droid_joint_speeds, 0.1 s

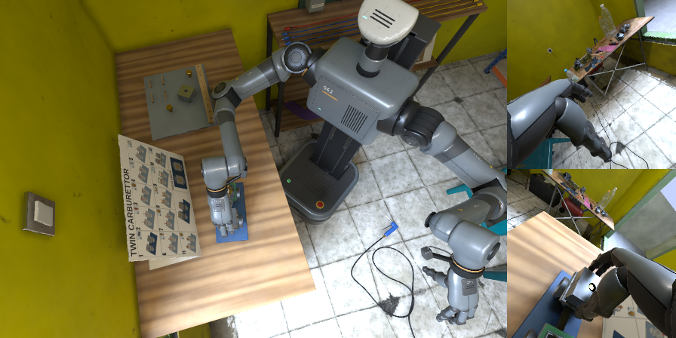R joints 48 44 -38 103 60 -71 8, 628 -79 122, 2 0 -100, 70 72 1, 72, tips 17 1 124, 27 90 125, 6 90 125, -13 40 63. L joints -14 71 34 130 51 -104 64, 423 509 239, 1 0 -100, -64 -77 0, 96, tips 17 13 122, 29 -106 123, 6 -107 125, -18 -107 121. Torso joints 605. Base. Camera 710 148 1064, -27 -28 -92, -66 75 -3

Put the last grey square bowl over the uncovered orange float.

[0.00, 0.00, 0.00, 0.00, 0.00, 0.00, 0.00, 0.26, 0.000, 0.000, 0.000, 0.000, 0.000, 0.000, 0.000, 0.000, 0.000, 0.000, 0.000, 0.000, 0.00, 0.00, 0.00, 0.00, 0.00, 0.00, 0.00, 0.00, 0.000, 0.000, 0.000, 0.000, 0.000, 0.000, 0.000, 0.000, 0.000, 0.000, 0.000, 0.000, 0.000, 0.000, 0.000, 0.00]
